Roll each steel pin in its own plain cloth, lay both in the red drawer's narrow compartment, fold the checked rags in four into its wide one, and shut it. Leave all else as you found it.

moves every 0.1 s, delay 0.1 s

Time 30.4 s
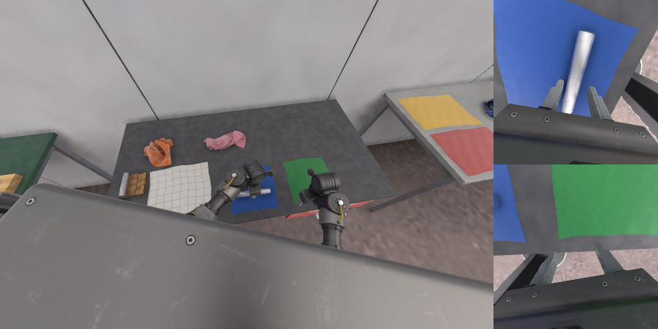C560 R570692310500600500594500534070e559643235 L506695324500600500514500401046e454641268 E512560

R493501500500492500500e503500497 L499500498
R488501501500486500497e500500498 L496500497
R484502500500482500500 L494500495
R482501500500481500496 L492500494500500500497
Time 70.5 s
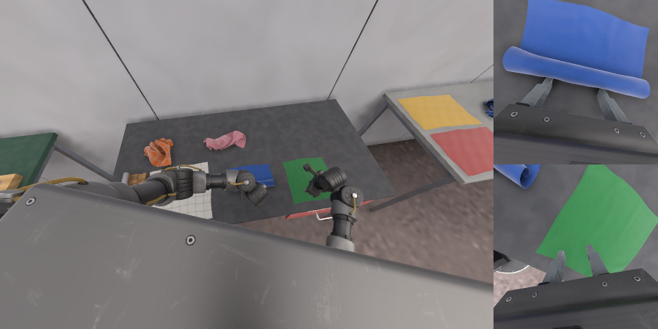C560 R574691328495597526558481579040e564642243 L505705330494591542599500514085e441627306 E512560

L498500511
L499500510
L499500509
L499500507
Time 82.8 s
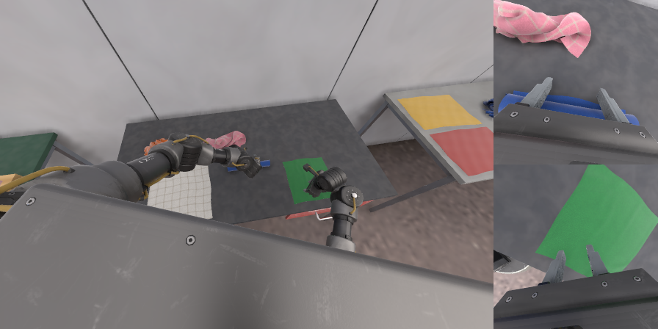C560 R574691328495597526558482579040e564642243 L499697376489571570599501514085e446609325 E512560

L503493483e496501500
L503495479e497503498
L504497478
L503500481
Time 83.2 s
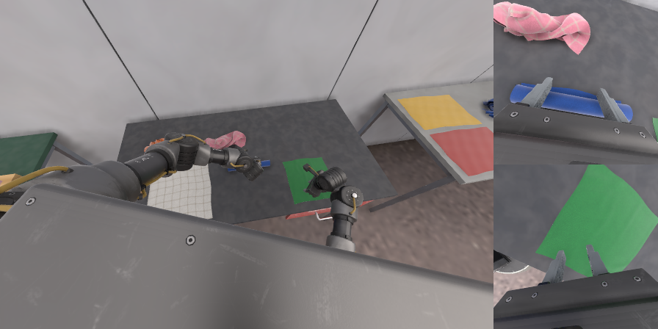C560 R574691328495597526558482579040e564642243 L500694369490571570599500514085e445610325 E512560

L501506488
L500511497
L499509506
L499504510
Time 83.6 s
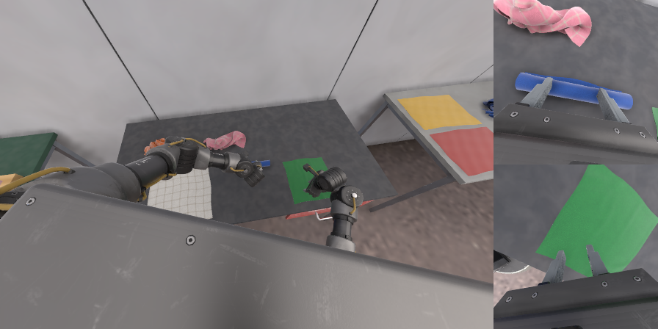C560 R574691328496597526558481579040e564642243 L500697365489571570599500515085e446611323 E512560

L498503512
L498504513
L498505513
L498506512
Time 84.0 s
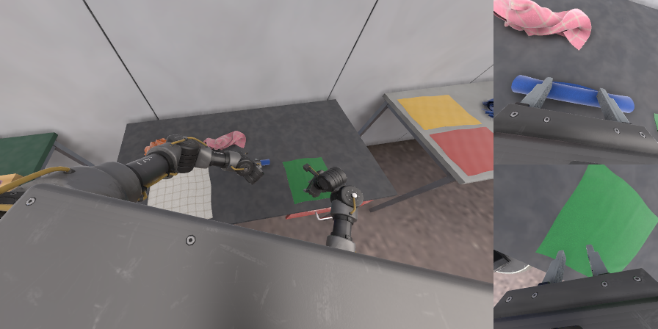C560 R574691328496596526558481579040e565642243 L500697370490570570599500515085e447610325 E512560

L498507511
L498507511
L498508511
L498507511
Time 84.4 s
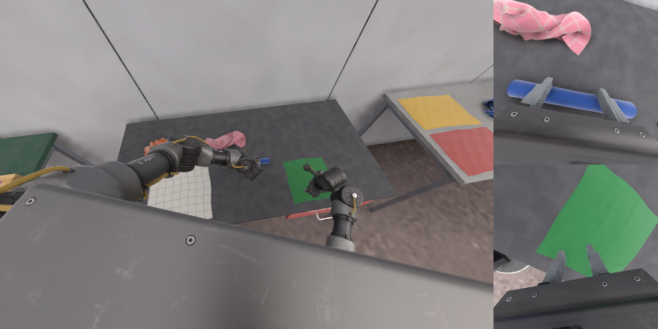C560 R574691328495597526558481579040e564642243 L499698375489570570599500515085e448609325 E512560

L499506506
hold
L500503499
hold
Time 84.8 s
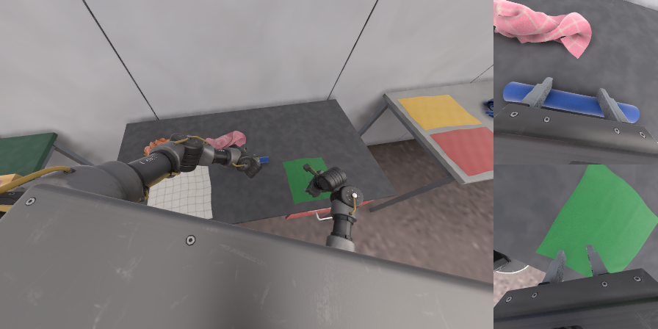C560 R574691328495597526558481579040e564642243 L499699377489570570599500515085e449609324 E512560

hold
L500500500e502497502
L500497501
L500494502
R500500500499499500510 L499493501500500500497
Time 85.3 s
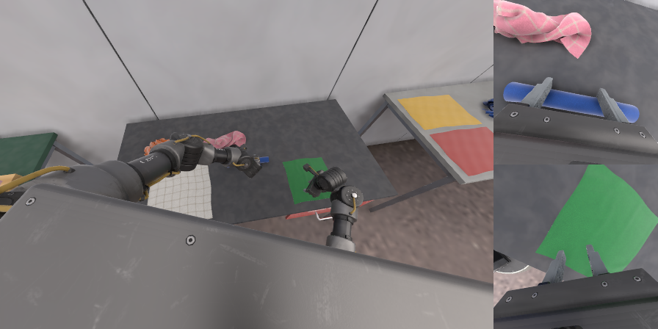C560 R574691328495597526558481579040e564642243 L499698377490571570599500514085e449608325 E512560

R498500501499494502500 L498492499499500500500
R495501503498488504520 L497493497497500500495
R492503506498484506500 L495492495496499499500
R490504509497483506510 L493492493496499499500
